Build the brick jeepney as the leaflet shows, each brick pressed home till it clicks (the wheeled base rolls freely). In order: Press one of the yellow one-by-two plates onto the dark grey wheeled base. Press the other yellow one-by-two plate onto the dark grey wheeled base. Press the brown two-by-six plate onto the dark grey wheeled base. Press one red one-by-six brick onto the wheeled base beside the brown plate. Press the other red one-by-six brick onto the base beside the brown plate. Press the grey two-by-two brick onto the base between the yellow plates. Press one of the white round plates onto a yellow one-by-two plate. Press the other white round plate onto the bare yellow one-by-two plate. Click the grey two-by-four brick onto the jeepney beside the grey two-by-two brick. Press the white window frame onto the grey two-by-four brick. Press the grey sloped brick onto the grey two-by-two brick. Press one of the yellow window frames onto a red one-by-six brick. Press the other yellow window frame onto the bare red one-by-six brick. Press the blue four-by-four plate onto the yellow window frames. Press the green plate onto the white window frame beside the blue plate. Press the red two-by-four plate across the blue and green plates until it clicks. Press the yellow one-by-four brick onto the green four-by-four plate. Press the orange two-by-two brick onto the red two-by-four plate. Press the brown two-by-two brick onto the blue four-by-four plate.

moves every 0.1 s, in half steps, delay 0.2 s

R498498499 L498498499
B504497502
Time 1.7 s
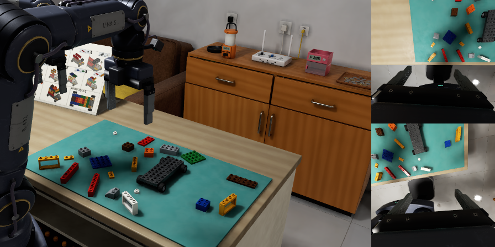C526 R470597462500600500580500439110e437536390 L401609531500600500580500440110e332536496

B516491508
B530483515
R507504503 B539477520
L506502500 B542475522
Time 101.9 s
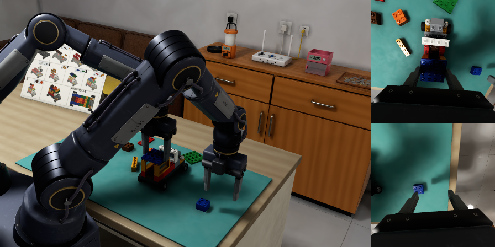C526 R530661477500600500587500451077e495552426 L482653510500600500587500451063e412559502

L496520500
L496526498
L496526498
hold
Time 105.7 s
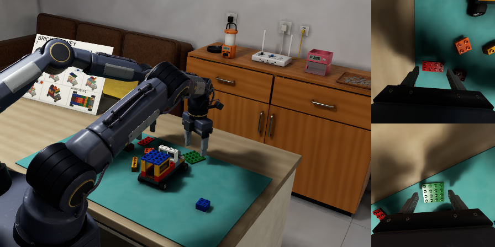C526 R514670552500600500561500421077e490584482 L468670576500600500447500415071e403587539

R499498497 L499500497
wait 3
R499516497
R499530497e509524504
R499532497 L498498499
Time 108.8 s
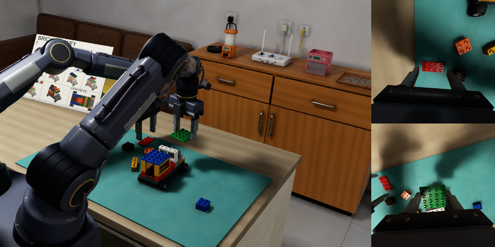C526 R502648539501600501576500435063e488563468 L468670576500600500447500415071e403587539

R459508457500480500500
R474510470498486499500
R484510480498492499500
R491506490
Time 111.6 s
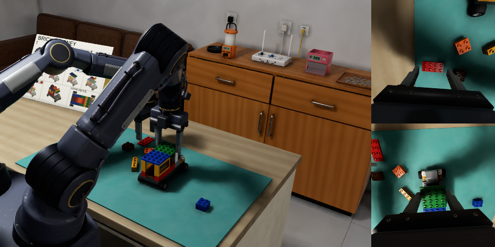C526 R491654526500600500587500451063e488556459 L468670576500600500447500415071e403587539

hold
R497506497499500502510 L498510499
R495496496499500502508 L498520499
L498522499
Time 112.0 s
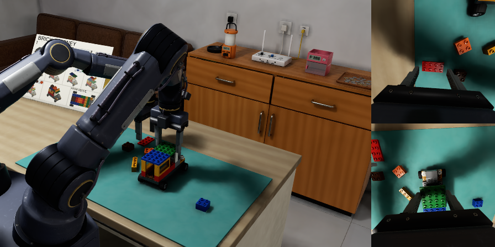C526 R491654526500600499587500451063e488556459 L468671576500600500447500415071e403588539

R496494498 L497516497500500500460
R498496499 L497510497500500500460
L498504499500500500460
L498500499
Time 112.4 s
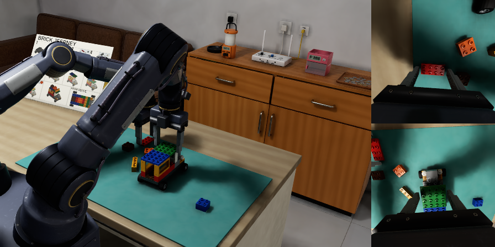C526 R491654526499600499587500451071e488556458 L468675576500600500447500415071e404590540

hold
L498498499501500498460
L498498499501500498490
L498500499500500500490
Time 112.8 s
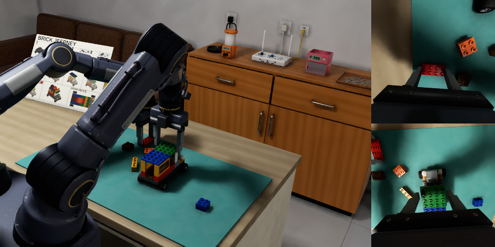C526 R491654526499600499587500451071e488556458 L468675576500600500447500415057e403590540

L499500497500500500490
hold
hold
hold
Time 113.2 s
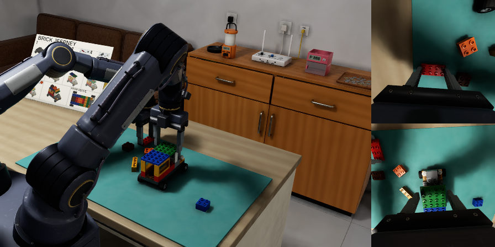C526 R491654526499600499587500451071e488556458 L468675576500600500447500415057e403590540

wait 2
R500486496 L501474487
R504476491 L504446474
R514468476 L512422451
R526470459500500500473 L519418428500498500500e497448475
R544476436 L526422407
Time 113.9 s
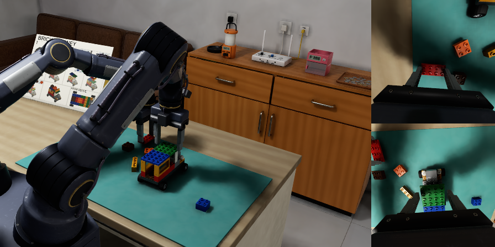C526 R491651526499600499587500451071e487555457 L469670574500600500447500415057e403586539

R558486418 L532426392499498502500
R564500408 L533434384499498502500
R567512402501500498500 L533442384500496500500
R568524400 L533458384
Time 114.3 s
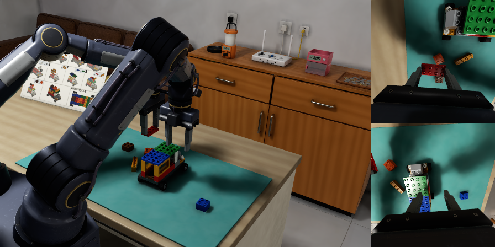C526 R500647513499600500587500451047e488550445 L475653555500600500448500415057e403573531

R567534402 L532476386498498499500
R557542415 L526498400498498499500
R546542430 L520512422
R533538451 L513520443500498500500
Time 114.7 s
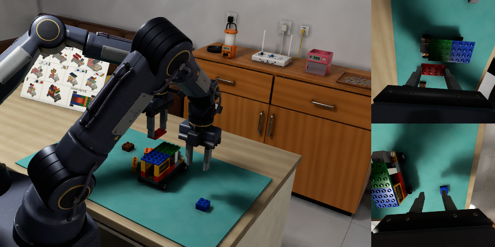C526 R515652492500600500587500451044e490548433 L482644530500600500450500414057e407566520

R519528471e519514491 L508520466
R505514487 L502510486
R500504496
L498498499
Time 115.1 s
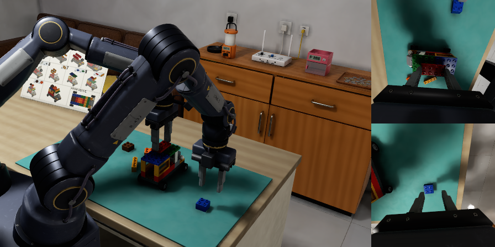C526 R524660481500600500587500451044e494551429 L486648517500600500451500413057e411566515

R498498499
hold
hold
hold
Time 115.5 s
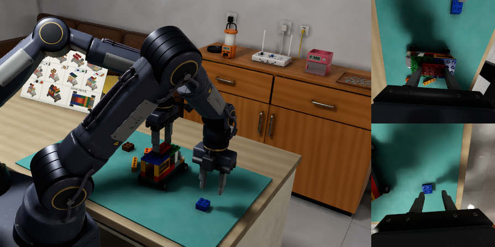C526 R524661480500600500587500451044e494551429 L486648517500600500451500413057e411566515

hold
hold
hold
L496498500
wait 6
L496506498
L496512500
L493510501
